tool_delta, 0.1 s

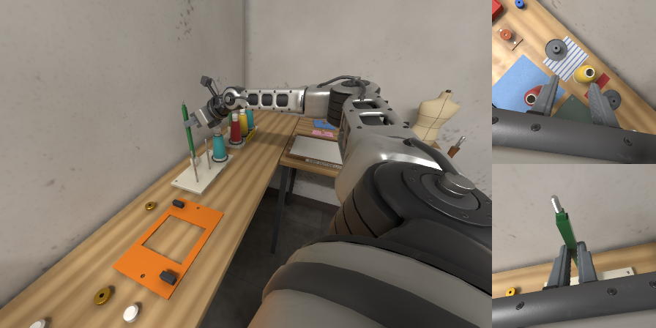R -194 265 605, -80 50 34, 39 0 92, 11. L -476 240 -167, -47 88 -6, -12 0 99, 42. Base. Head -52 36. Camera 1243, 0 59 81, 100 0 0

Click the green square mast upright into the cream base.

R494500503500500500489 L500500500 B500500500
